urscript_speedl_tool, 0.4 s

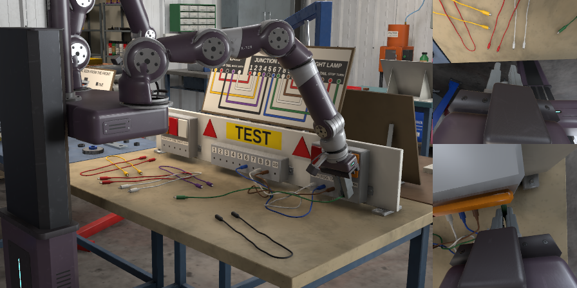R 363 468 1516, 30 91 27, 67 0 -74, 11. L -267 264 1818, -16 98 -9, 48 0 -88, 21. Base. Camera 530, 0 21 98, 100 0 0

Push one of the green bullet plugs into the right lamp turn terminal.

speedl(in_tool([0.040, 0.001, 0.013, 0.01, -0.01, -0.01]), a=5) # right
rq_move(255) # right
speedl(in_tool([-0.001, 0.001, 0.000, 0.00, 0.00, 0.00]), a=5) # left
rq_move(198) # left
set_base([-0.001, 0.000, -0.002])
